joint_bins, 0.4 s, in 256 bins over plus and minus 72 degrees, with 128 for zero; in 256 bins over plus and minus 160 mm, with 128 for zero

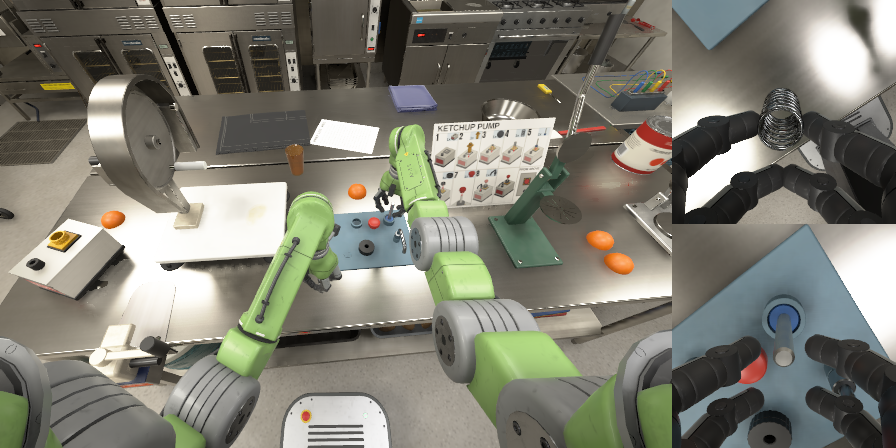R joints -1 44 24 27 141 117 -98, 676 -185 105, 0 0 -100, -50 -87 0, 26, tips 18 -21 147, 18 21 147, -18 22 147, -18 -21 147. L joints -26 -36 91 58 61 -149 144, 402 40 150, 0 0 -100, -56 -83 0, 21, tips 19 16 146, 18 -21 146, -18 -5 145, -18 6 145. Torso joints 821. Base. Head 0 53. Camera 109 -1 770, 60 -1 -80, -1 -100 0

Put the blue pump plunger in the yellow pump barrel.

128 127 129 128 128 129 128 50 128 130 128 128 126 128 128 127 128 128 129 128 128 128 128 128 128 128 128 13 128 128 128 128 128 128 128 128 128 128 128 128 128 128 128 128 128 128
